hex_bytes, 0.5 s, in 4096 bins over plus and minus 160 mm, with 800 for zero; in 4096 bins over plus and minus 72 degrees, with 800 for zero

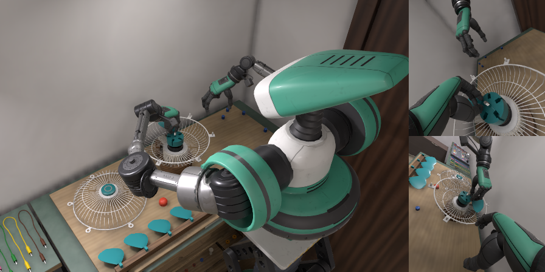R 91 926 1214, -1 100 -1, -99 -1 -17, 78, tips 15 0 124, 23 93 125, 6 93 125, -10 40 65, -22 39 59. L -90 970 1118, 6 99 12, -53 13 -84, 3, tips 14 -38 124, 24 -59 127, 6 -55 125, -10 -43 56, -22 -42 51. Base. Camera 1159, 2 67 75, 100 -4 0

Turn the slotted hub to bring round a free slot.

8008008008008008002ED8008008008008008008008008008008008008008008008007FC7FB800800800B8C8118B28058027B07F68007A080C8058148687F680F849800800800
